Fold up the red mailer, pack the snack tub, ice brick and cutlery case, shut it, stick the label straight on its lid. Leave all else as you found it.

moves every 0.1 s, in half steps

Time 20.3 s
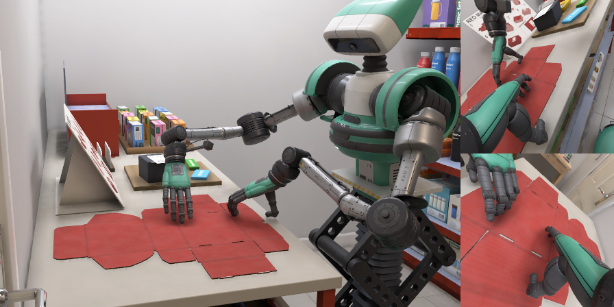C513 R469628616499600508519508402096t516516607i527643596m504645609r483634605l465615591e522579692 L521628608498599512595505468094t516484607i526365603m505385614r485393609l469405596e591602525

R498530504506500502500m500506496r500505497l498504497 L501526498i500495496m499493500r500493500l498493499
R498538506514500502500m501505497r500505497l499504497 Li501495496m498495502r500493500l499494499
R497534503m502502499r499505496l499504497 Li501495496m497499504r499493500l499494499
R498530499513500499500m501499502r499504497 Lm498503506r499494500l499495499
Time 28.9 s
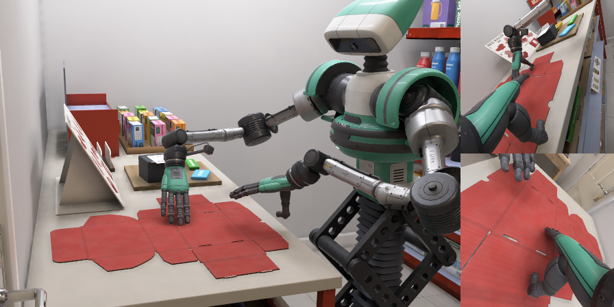C513 R467630616497600508515509402096t515517607i526643597m507656599r482644597l462624584e523580692 L526620593483598513587521456096t516484607i527357597m504347602r483355597l462376585e604582502

L458524593495470476500
L464526578496476479500
L471530555499482482500
L481534535501488483500
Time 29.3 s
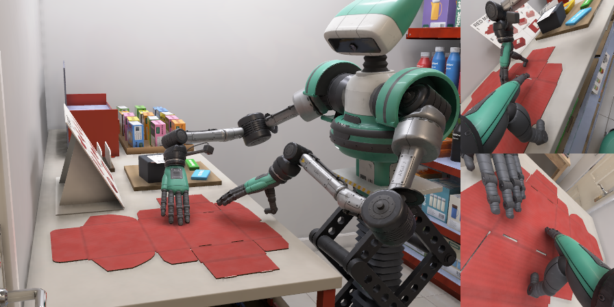C513 R467630616497600508516509402096t515517607i526643597m507656599r482644597l462624584e523580692 L520626608496599510596506471096t516484607i527357597m504347602r483355597l462376585e586597521

L489532517500494489500
L493526506
L496518500
hold
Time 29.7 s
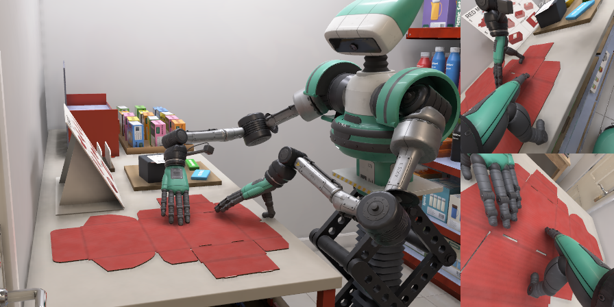C513 R468630616497600509515509402096t515517607i526643597m507656599r482644597l462624584e523580692 L519629609499599510596503473096t516484607i527357597m504347602r483355597l462376585e585599525

hold
Ri501505493m495495505r500501500
Ri501505492m493495505
Ri502505492m492494506 L491508496
Ri501501499m495489511 L485506494
